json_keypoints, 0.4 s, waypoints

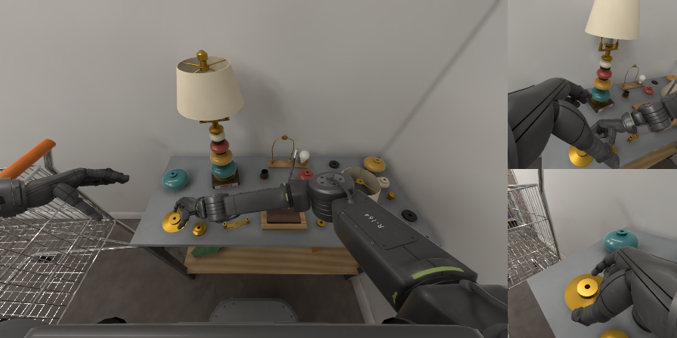R 393 261 68, -32 60 -73, 88 48 1, 38, tips 13 5 105, 13 74 105, 5 37 62, -8 34 56, -18 33 50. L 335 313 293, -2 -72 -70, -100 4 -2, 81, tips 13 10 103, 18 -89 104, 3 -90 105, -11 -90 102, -24 -88 86. Base. Head 0 48. Camera 131 3 607, 67 0 -74, 0 -100 0
{"right": {"points": [431.4, 188.6, 155.6, 367.8, 247.2, 67.6, 418.4, 274.5, 68.0], "thumb": [12.7, 5.0, 104.6], "index": [12.6, 73.6, 105.3], "middle": [4.8, 36.7, 62.2], "ring": [-8.4, 33.6, 55.7], "little": [-18.1, 32.5, 50.1]}, "left": {"points": [337.1, 399.6, 376.3, 285.0, 315.4, 292.0, 385.5, 311.4, 293.9], "thumb": [12.6, 10.4, 103.3], "index": [17.7, -89.1, 104.2], "middle": [3.4, -89.5, 105.2], "ring": [-10.5, -90.1, 102.1], "little": [-23.6, -87.9, 85.7]}, "base": [0.0, 0.0, 0.000], "head": [0.001, 0.836]}

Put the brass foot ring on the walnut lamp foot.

{"right": {"points": [450.7, 217.4, 127.2, 387.7, 276.4, 39.0, 438.3, 303.2, 39.4], "thumb": [13.0, 5.0, 104.4], "index": [13.0, 73.2, 105.5], "middle": [4.8, 36.0, 62.2], "ring": [-8.5, 34.0, 56.1], "little": [-17.9, 32.5, 50.2]}, "left": {"points": [337.0, 399.5, 376.4, 284.9, 315.2, 292.1, 385.4, 311.2, 293.9]}, "base": [0.0, -0.1, 0.000]}
